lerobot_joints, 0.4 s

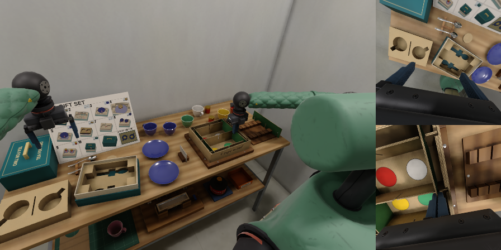R joints 91 68 -94 121 -92 87 -122, 641 -353 78, 0 0 -100, -9 -100 0, 2. L joints 118 66 -106 101 -77 98 -146, 735 474 295, 0 0 -100, 0 -100 0, 110. Torso joints 572. Base. Camera 46 355 755, 68 -43 -59, -52 -85 2
{"right_j1.pos": 90.6, "right_j2.pos": 68.1, "right_j3.pos": -94.3, "right_j4.pos": 121.3, "right_j5.pos": -92.0, "right_j6.pos": 86.5, "right_j7.pos": -121.8, "right_grip.pos": 2, "left_j1.pos": 118.3, "left_j2.pos": 65.9, "left_j3.pos": -105.8, "left_j4.pos": 100.9, "left_j5.pos": -77.2, "left_j6.pos": 97.6, "left_j7.pos": -145.6, "left_grip.pos": 100, "t1.pos": 571.7, "forward.pos": 0.0, "left.pos": 0.0, "turn_left.pos": 0.0}

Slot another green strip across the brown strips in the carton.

{"right_j1.pos": 89.7, "right_j2.pos": 68.2, "right_j3.pos": -94.6, "right_j4.pos": 121.4, "right_j5.pos": -93.1, "right_j6.pos": 85.5, "right_j7.pos": -121.7, "right_grip.pos": 0, "left_j1.pos": 118.3, "left_j2.pos": 65.9, "left_j3.pos": -105.8, "left_j4.pos": 101.0, "left_j5.pos": -77.2, "left_j6.pos": 97.6, "left_j7.pos": -145.6, "left_grip.pos": 100, "t1.pos": 571.6, "forward.pos": 0.0, "left.pos": 0.0, "turn_left.pos": 0.0}
